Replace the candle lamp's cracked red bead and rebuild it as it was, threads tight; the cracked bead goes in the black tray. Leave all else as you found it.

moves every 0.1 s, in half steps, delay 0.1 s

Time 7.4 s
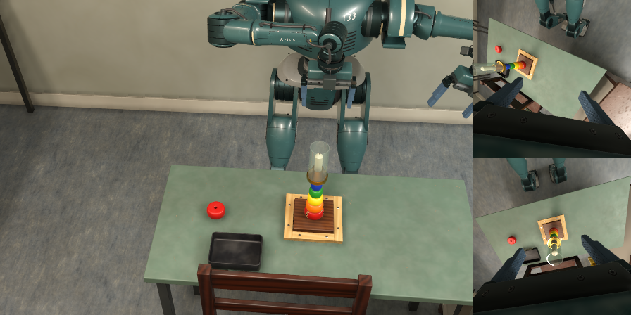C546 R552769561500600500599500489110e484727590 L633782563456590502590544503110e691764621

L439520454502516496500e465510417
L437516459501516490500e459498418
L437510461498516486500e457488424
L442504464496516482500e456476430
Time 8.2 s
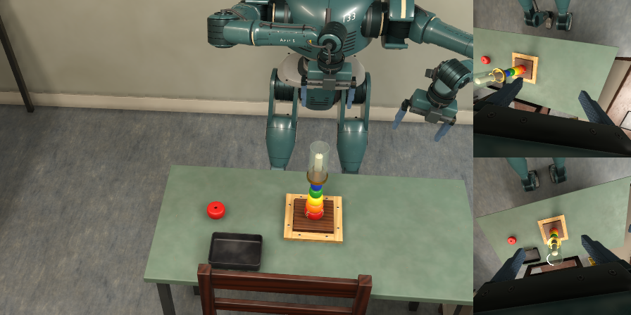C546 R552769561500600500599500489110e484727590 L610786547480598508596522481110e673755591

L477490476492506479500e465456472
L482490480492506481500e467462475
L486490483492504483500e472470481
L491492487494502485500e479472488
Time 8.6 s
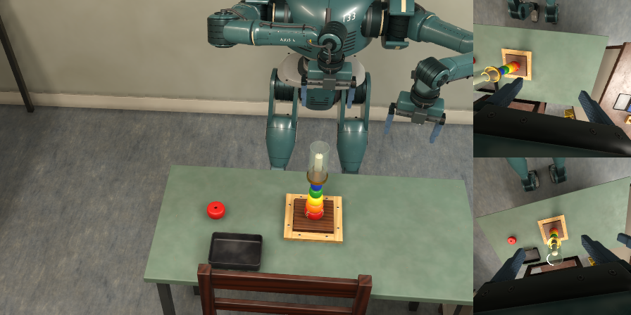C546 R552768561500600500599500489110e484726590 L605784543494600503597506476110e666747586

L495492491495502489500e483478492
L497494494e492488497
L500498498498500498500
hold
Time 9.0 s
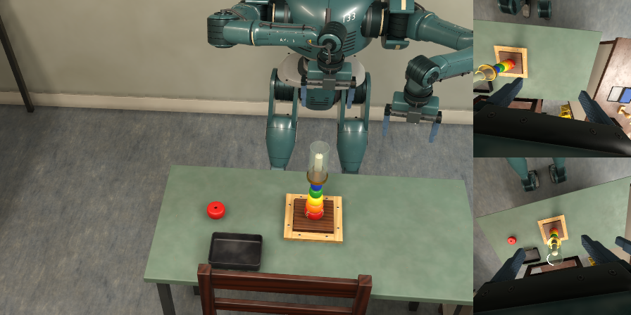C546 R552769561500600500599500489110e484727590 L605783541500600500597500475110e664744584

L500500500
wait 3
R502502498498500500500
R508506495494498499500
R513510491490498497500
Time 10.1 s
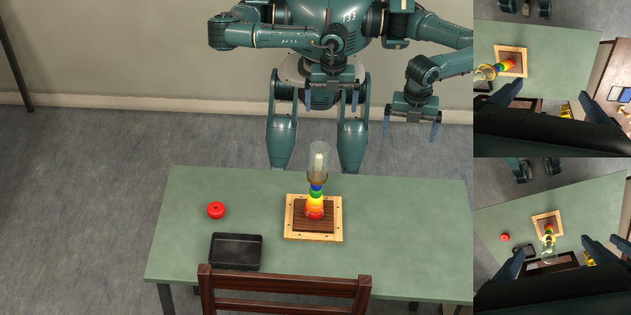C546 R556771557503599490599496490110e484729589 L605782541500600500597500475110e664744585

R541500449473508473500
R542492441472510467500
R543480437472510463500
R543472433469510459500
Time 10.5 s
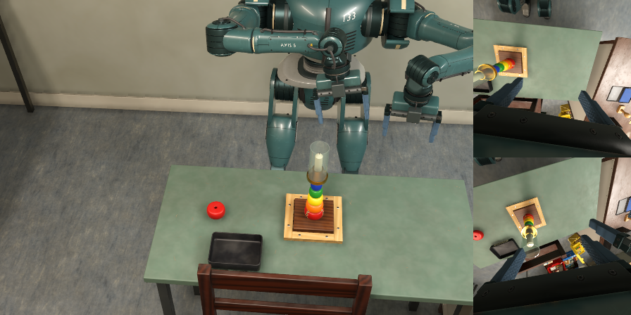C546 R564771547521593470596475488110e483732588 L605783541500600500597500475110e664744585

R543462431467510455500
R543452433466508451500
R539440437466504449500
R536430444464502448500
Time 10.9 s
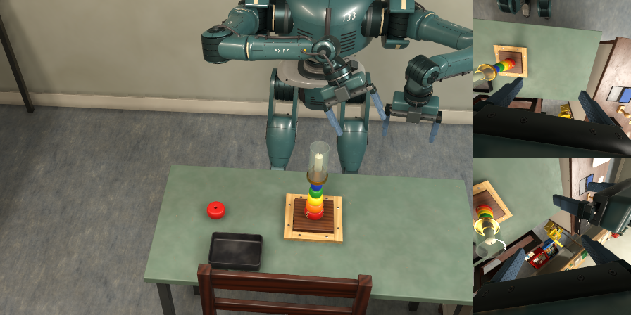C546 R573763533545573449582444491110e480738587 L605783541500600500597500475110e664744585

R531422452464498448500e482530500
R526416465464492448500e480526502
R522414481464486448500e480530502
R516414498462482450500e480534502
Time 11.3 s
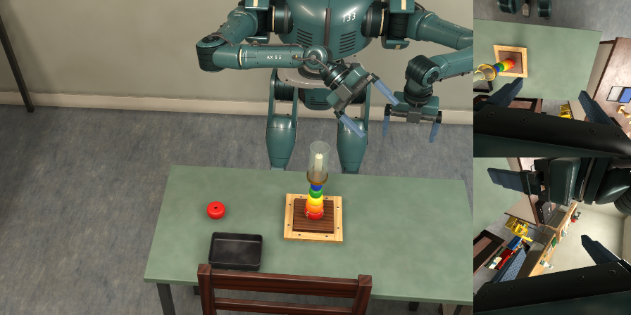C546 R580747523567536435555417511110e476744587 L605783541500600500597500475110e664744585

R510416515463476454500e478534504
R504420534463470458500e480538504
R500432550464464462500e479538506
R497448565462460470500e482540504
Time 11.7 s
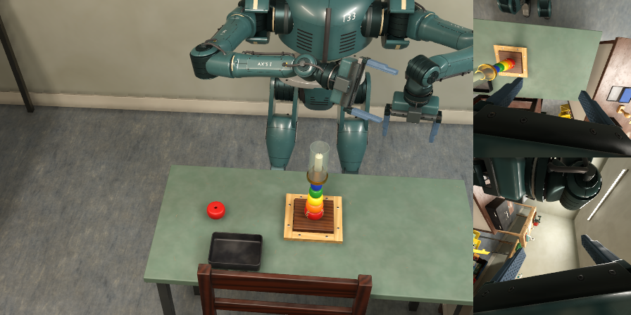C546 R582730525583493445520411541110e471751588 L605783541500600500597500475110e664744585

R497464579459458478500e485534506 Le500500500
R500480591451456491500e490526503
R504492592438458503500e498512500
R514516589426462518500e509494495
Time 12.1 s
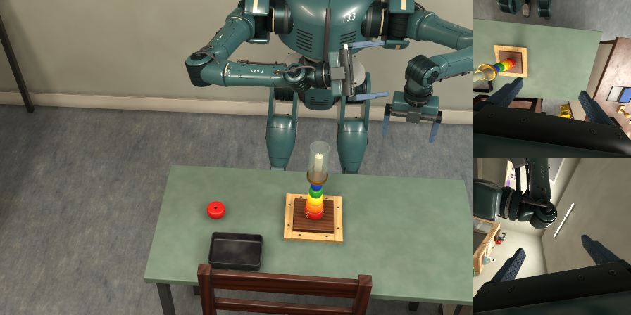C546 R582721541592467478490427568110e468758589 L605783541500600500597500475110e664744585

R521538580415466530500e517480492
R521560566409468536500e525470489
R515580549412470540500e527468489
R504592534416470545500e529470489
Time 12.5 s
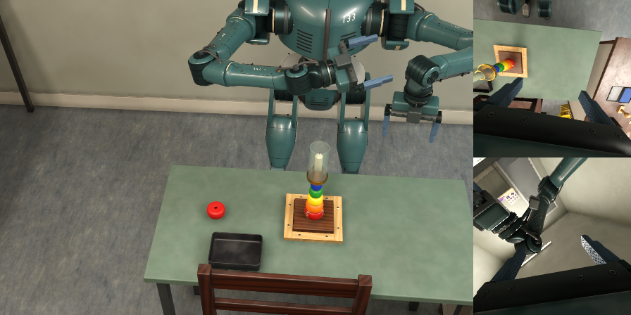C546 R586730559597491522477481595110e472753588 L605782541500600500597500475110e664744585

R490600515421470549500e529466491
R475600497427470550500e529464493
R466596482432470554500e532464494
R454586469437472553500e532464494
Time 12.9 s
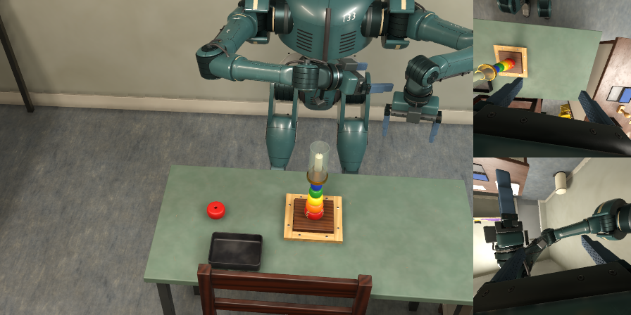C546 R583751561585541534455522587110e479747586 L605783541500600500597500475110e664744585

R447572462445474552500e530466497
R439558456452478554500e530468497
R435546455460480553500e528470499
R435530455465482548500e524472501
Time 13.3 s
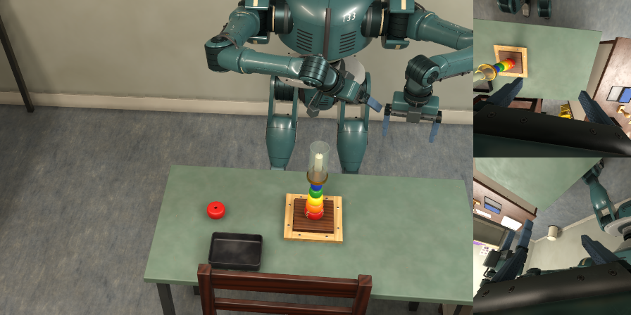C546 R573765554559577525433530568110e483742585 L605783541500600500597500475110e664744585

R435520457471484545500e524474501
R437510461477488543500e522478502
R444502468480490538500e520480502
R451498473484492534500e516484502
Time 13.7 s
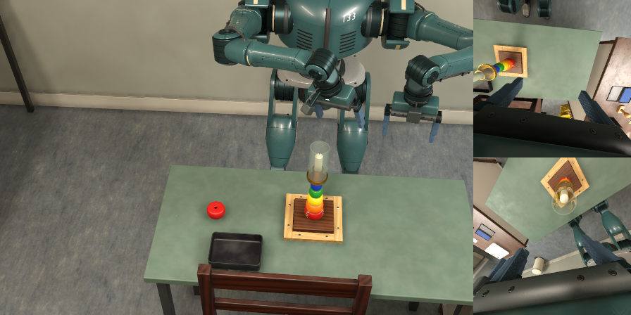C546 R557769544524597509416516552110e489735586 L605783541500600500597500475110e664744585

R457494479487494530500e514486502
R464492482490498523500e512490501
R472494487494498517500
R483494492497498510500
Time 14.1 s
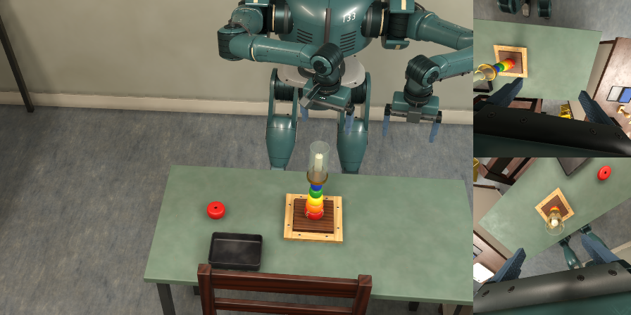C546 R549768540506600502413504549110e491733586 L605783541500600500597500475110e664744585

R492496497499500506500
hold
hold
R500518500500500500467
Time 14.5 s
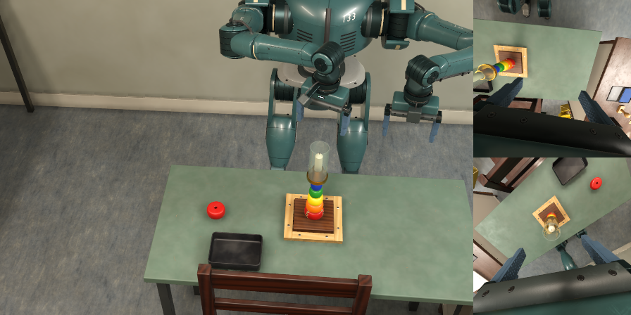C546 R547767539500600500412500548110e492732586 L605782541500600500597500475110e664744585

R498536498
R496556498
R496570498
R498576498
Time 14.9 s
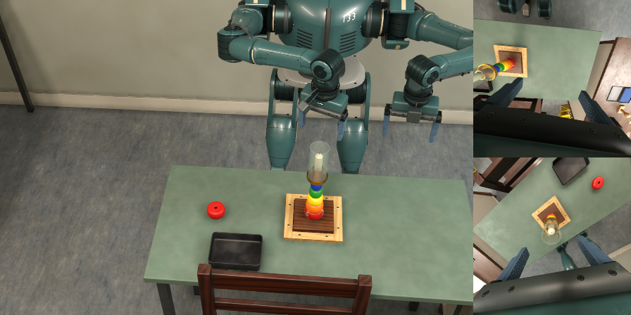C546 R546776539500600500412500548087e489738585 L605783541500600500597500475110e664744585

R498574498
R500566500
R500556500
R500546500
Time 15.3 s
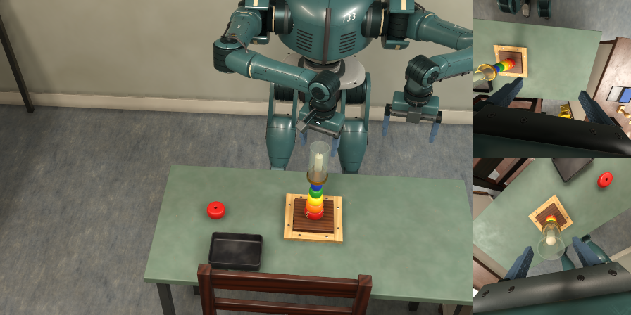C546 R546791538500600500412500548077e487745584 L605783541500600500597500475110e664744585

R500532500
R500516500
hold
hold
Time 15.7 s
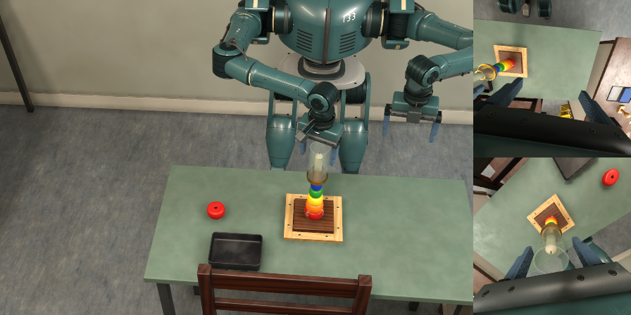C546 R546797538500600500412500548077e486747584 L605783541500600500597500475110e664744585

hold
R500500500500500500472 L500500500500500500460
L500500500500500500460
L500500500500500500460
L500500500500500500460
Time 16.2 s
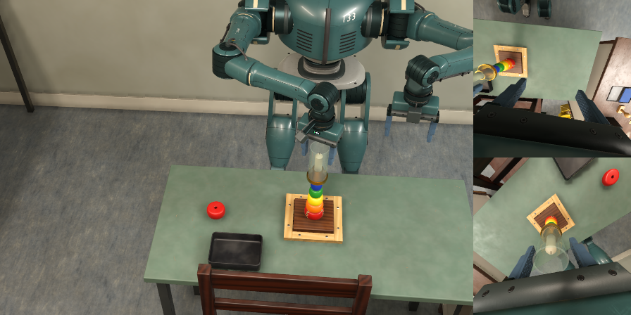C546 R546797538500600500412500548057e486747584 L605783541500600500597500475089e664744585

L500500500500500500465
hold
hold
R498500500500500500495
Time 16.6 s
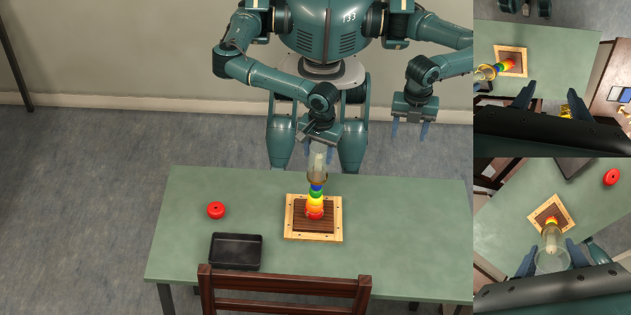C546 R546797538500600500412500548052e486747584 L605783541500600500597500475054e664744585

hold
hold
R500490502500498502500
R500470502500496502500
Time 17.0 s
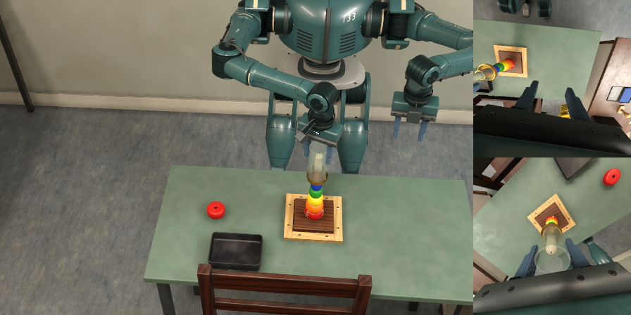C546 R546797538501600500412501548052e486747584 L605783541500600500597500475054e664744585

R500446500500496502500
R498432500500494500500
R500428500500494500500 L492500501500504500500
R500426500500494500500 L480500500500508500500
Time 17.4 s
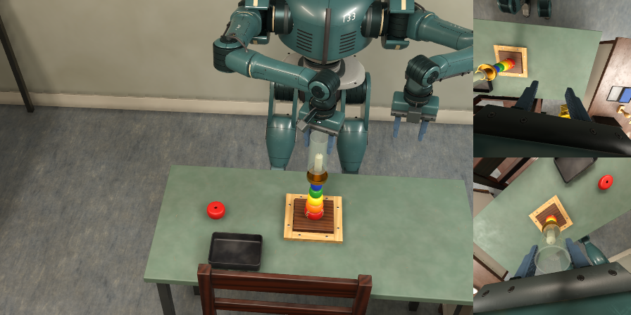C546 R546784538500600500410500544052e488740585 L604783541500600500597500474054e663744584

R500426498500494500500 L464502498500514500500
R500428500500494500500 L445502498500520500500
R492436499500494500500 L430502500500524500500
R473450497500494500500 L417502499500528500500
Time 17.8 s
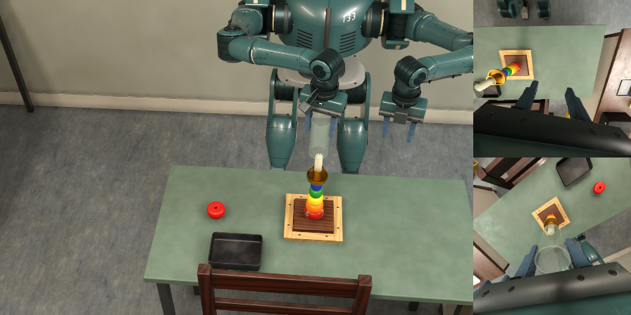C546 R545769538500600500408500540052e491733586 L593783541500600500592500461054e656744579

R447470494500492500500e470474515 L413502498500532500500
R417486491500492500500e442482522 L411502498500532500500
R394496492500490500500 L411502500500532500500
R382502491500490500500 L411504500500532500500
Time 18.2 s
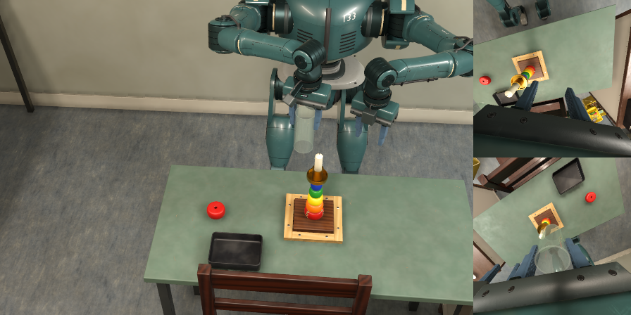C546 R529765537500600500406500534052e480730590 L575783541500600500581500441054e641743573

R380500489500490500500 L411504498500532500500
R378500489500490500500e437494533 L411502498500532500500
R378502489500490500500e443492534 L417502499500530500500
R380502489500490500500 L428506500500526500500
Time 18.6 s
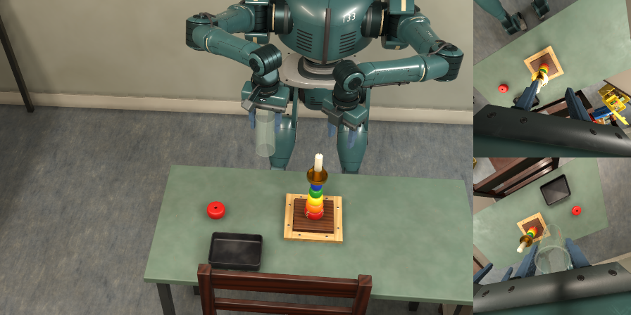C546 R507765535500600500404500528052e469731595 L558784540500600501567500425054e627743570

R380512489500488502500 L443516498500520500500
R384524489500488502500 L462528498498514500500
R388538490500488500500 L478542498498508500500
R394552492500488500500 L492552499500504500500
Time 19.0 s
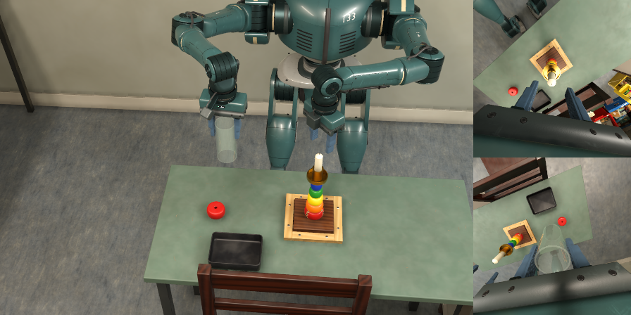C546 R478770532500600500402500518052e457735601 L547790540501600500556500417054e615745569

R403570493500486500500 L498552500
R417584491500486500500 L500542498
R429594494500488500500 L500526500
R443602496500488500500 L500512500
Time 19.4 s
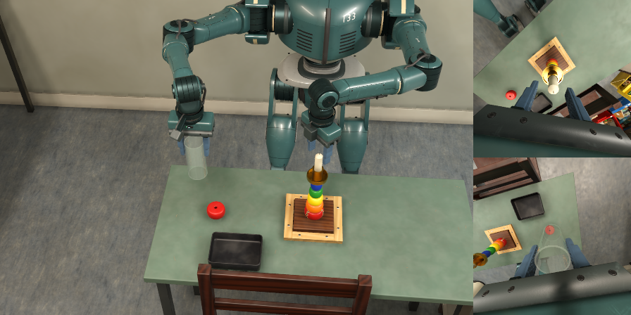C546 R460787531501600500400501509052e450744604 L546799540501600501555500416054e615750569

R453608497500488500500
R459614496500490502500
R466614498500490500500
R468616498498488500500
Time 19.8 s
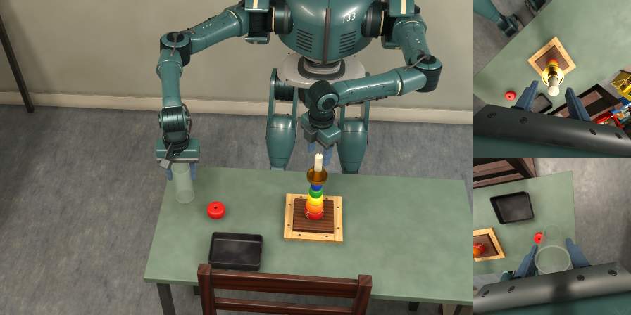C546 R451808530500600500400500502052e448752605 L546799540501600500555500417054e615750568

R468614498498490500500
R470610497500490500500
R478594498500492500500
R488570499
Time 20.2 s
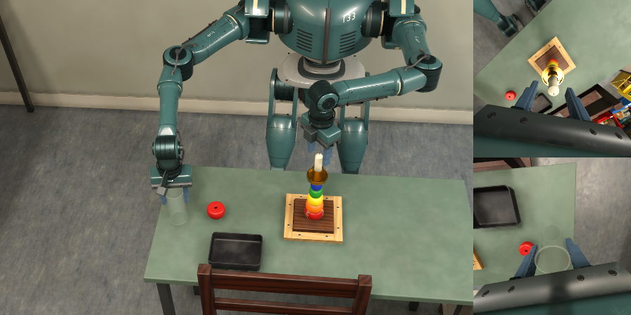C546 R444835529500600500400500493052e450766603 L546799540501600500555500417054e615750568

R496540500
R500516500
hold
hold
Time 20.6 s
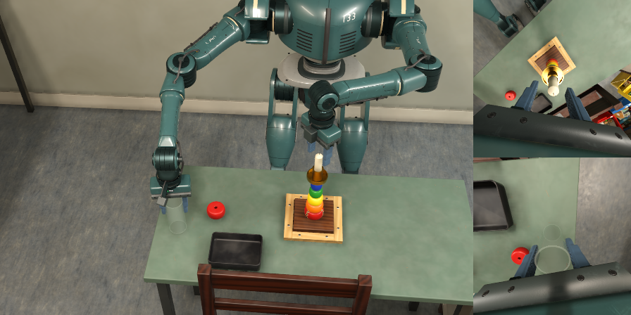C546 R444840529500600500400500493052e451768602 L547799540501600500555500417054e615750568

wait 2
R502512498 L500516500
R502524496 L502536498
R502526496 L502552498
R500520498 L502556498
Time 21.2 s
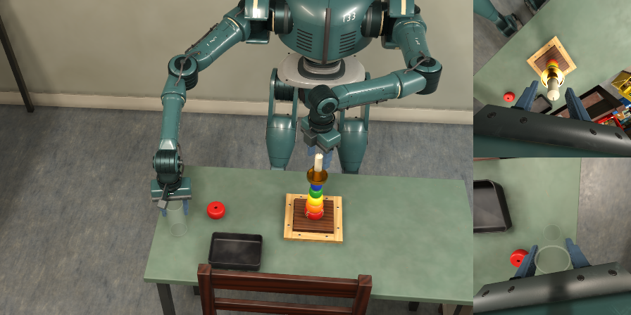C546 R444844529500600500400500493052e453771601 L547805540501600501555500417054e616753568

L500548498
L500536496
L500522498
hold
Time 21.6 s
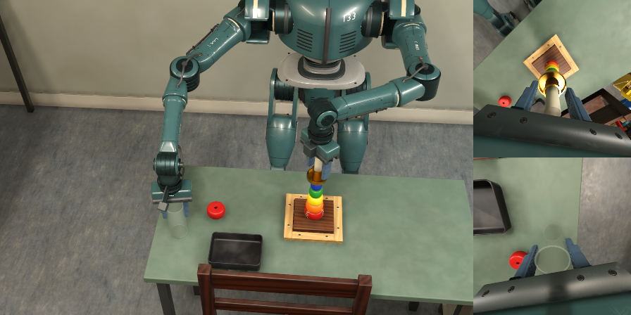C546 R444845529500600500400500493052e453771601 L547813540501600501555500417054e616757568

hold
hold
R500500500
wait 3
R500500500500500500526 L500500500500500500466
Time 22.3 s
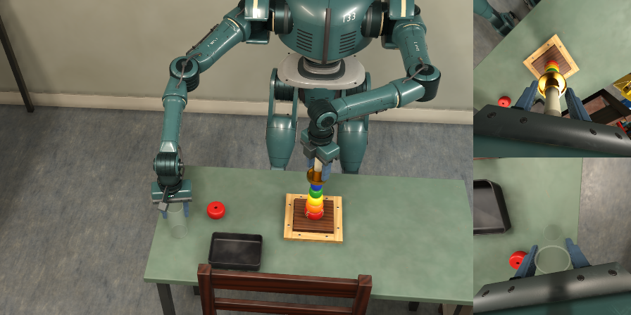C546 R444845529500600500400500493052e453771601 L547813540501600501555500417054e616757568

hold
hold
hold
hold
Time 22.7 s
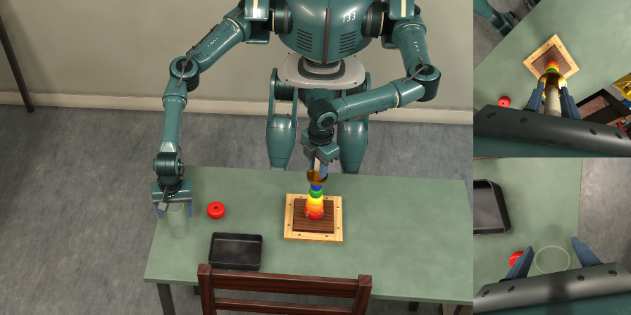C546 R444845529500600500400500493078e453771601 L547813540501600501555500417029e616757568

hold
R500496500500498500500 L500500500500484500500
R498482500500494500500 L500500500498442500500
R498462500500492500500 L500500500498404500500
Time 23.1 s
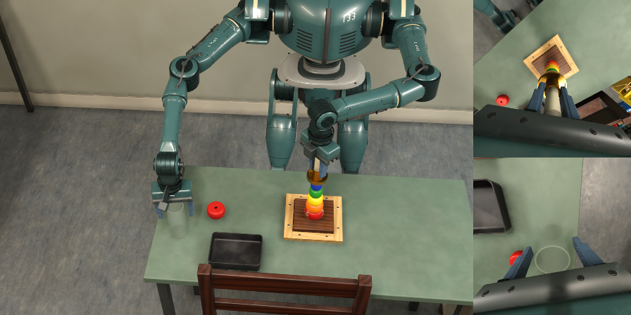C546 R444843529500600500400500491078e453770601 L547813540500600501569500428029e616757568

R498440500500488500500 L500500500498390500500
R504426500500484500500 L500500500498388500500
R514418500500482500500 L500500500498388500500
R530420503500480500500 L500500500498388500500
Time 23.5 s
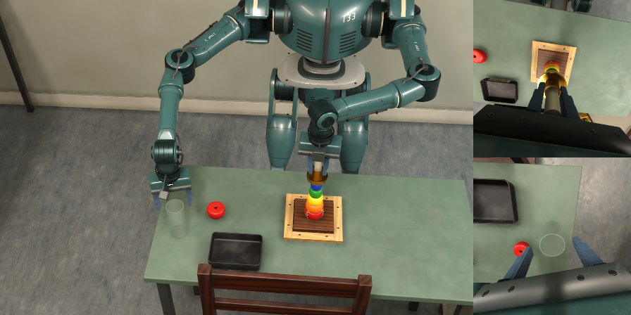C546 R445829529500600500402500481078e450763603 L547813540500600501600500500029e616757568

R553422506500480500500 L500500500498388500500
R573430508500478500500 L500500500498388500500
R585436507502478500500 L500500500498388500500
R591446508502478498500 L500500500498388500500
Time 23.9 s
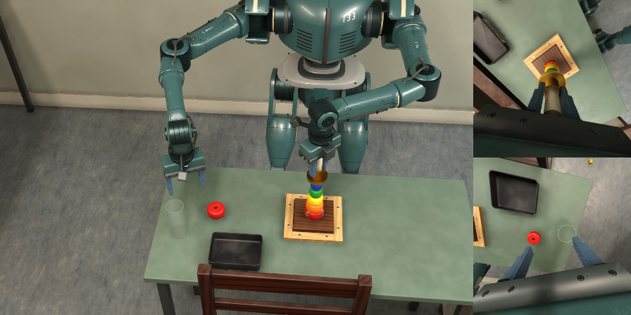C546 R459813530499600500406499465078e448756604 L547813540500600501568500573029e616757568

R596456510500476498500 L500500500498388500500
R596464510500476500500 L500500500498388500500
R593468508500478500500 L500500500498388500500
R581474507502482500500 L500500500498388500500
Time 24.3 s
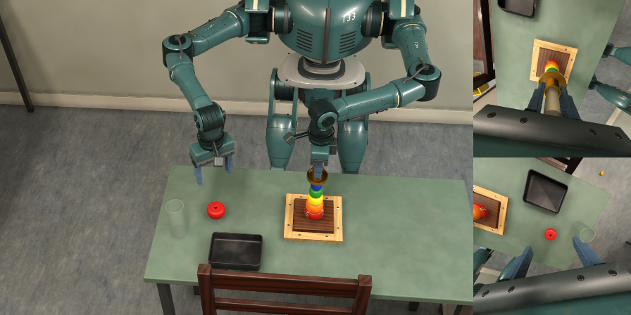C546 R477806532500600499413499451078e450753603 L547813540500600501503499600029e616757568

R561482505502486500500 L500500500498388500500
R541488504500490498500 L500500500498386500500
R518496502e504490498 L500500500498388500500
L500500500496388500500
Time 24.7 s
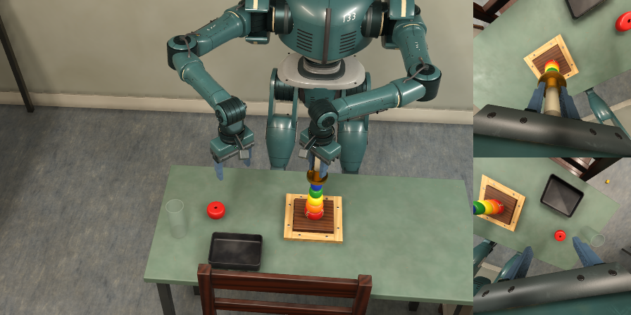C546 R489802533500600500418500443078e454751600 L547813540500600501428499570029e616757568

L500500500498388500500
L500500500498388500500
L500500500498388500500
L500500500498388500500e498490500
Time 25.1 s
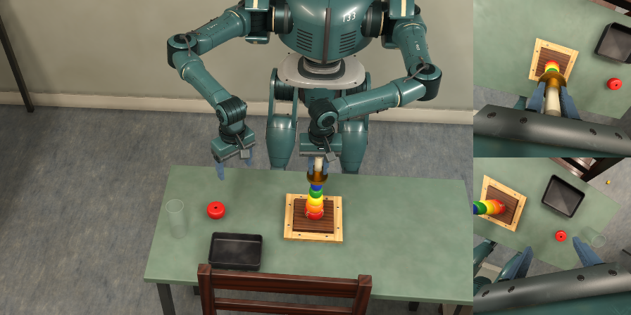C546 R489802533500600500418500443078e454750600 L547813540500600500400500495029e616757568

L500500500500388500500
L500500500500388500500
L500498500500388500500
L500500500500388500500
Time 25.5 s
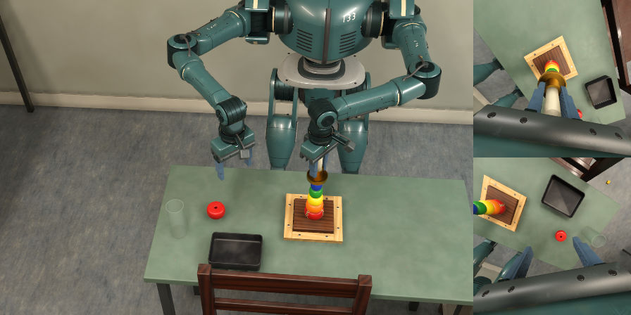C546 R489802533500600500418500443078e454750600 L547813540500600500435500424029e616755568

L500500500498388500500
L500500500498404500500
L498500500498446500500
hold
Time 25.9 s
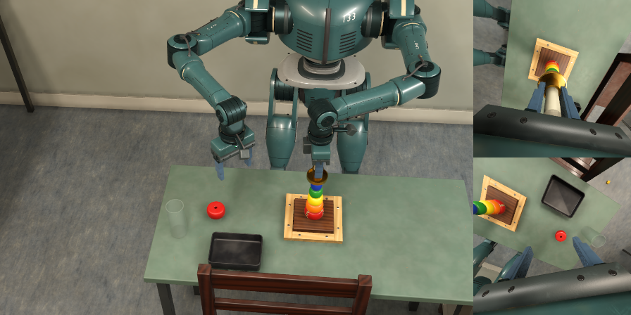C546 R489802533500600500418500443078e454750600 L547813540501600501504501400029e616755568

hold
L500500500500546500510
L500500500500594500500
L500500498500612500500
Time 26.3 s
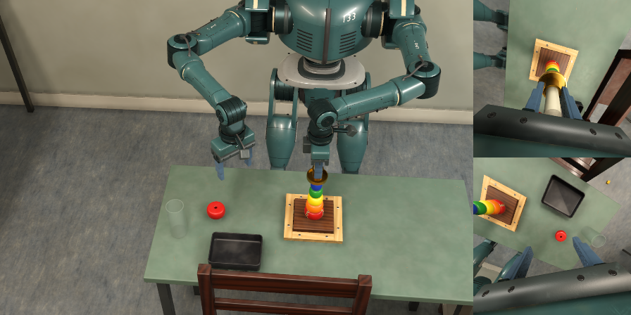C546 R489802533500600500418500443078e454750600 L547813540500600501472501404039e616755568

L500500498500614500500
L500500500500614500500
L500500500500614500500
L500500500500614500500
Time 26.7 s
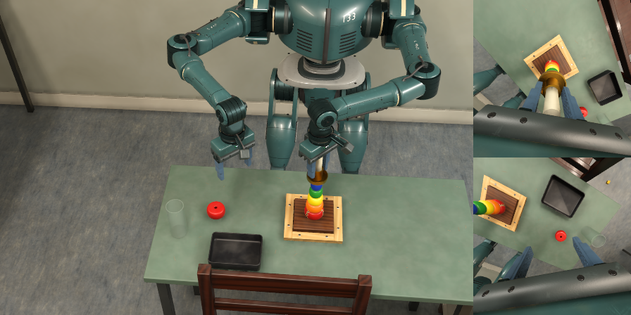C546 R489802533500600500418500443078e454750600 L547813540500600500415500447039e616756568

L500500500500612500500
L500500500500614500500
L500500500500614500500
L500500500500614498500
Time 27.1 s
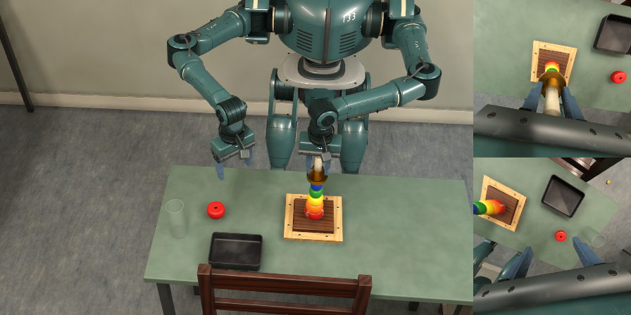C546 R489802533500600500418500443078e454750600 L547813540500600500407500537039e616756568

L500500500500612498500
L500500500500614500500
L500500500502614500500
L500500500502614500500
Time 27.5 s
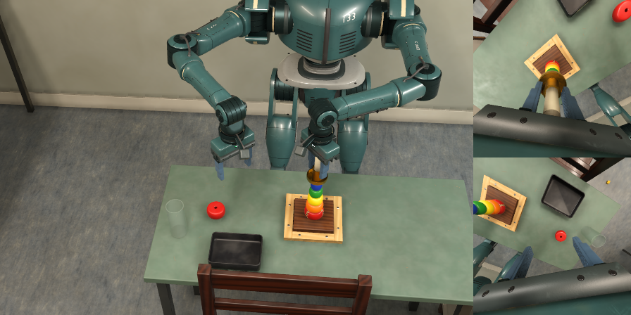C546 R489802533500600500418500443078e454750600 L547813540500600500465500594039e616757568

L498500500500612500500
L500500500500614500500
L500500500500614498500
L500500500500614498500
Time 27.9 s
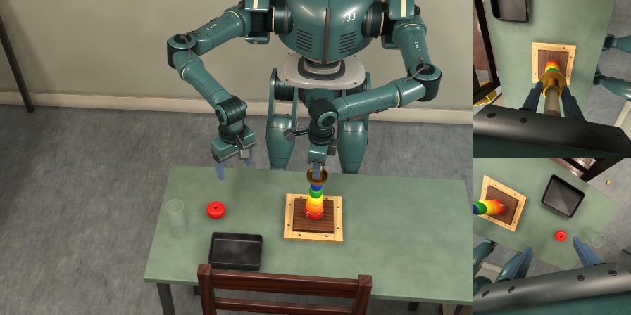C546 R489802533500600500418500443078e454750600 L547813540499600500536500593039e616757568

L500500500500614500500
L502500500502614500500
L502500500502612498500
L500500500500612498500
